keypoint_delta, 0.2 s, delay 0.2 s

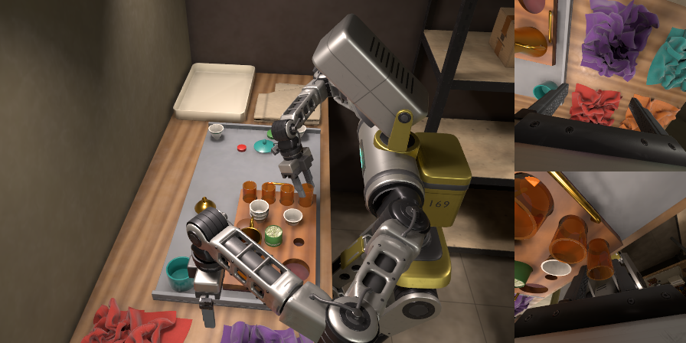R 152 965 1053, 36 90 -26, 59 0 81, 43. L -89 811 554, 0 100 0, -10 0 -99, 110. Base. Camera 1063, 0 65 76, 100 0 0

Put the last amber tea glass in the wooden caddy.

R500506500504500505496500495 L500500500 B500500500
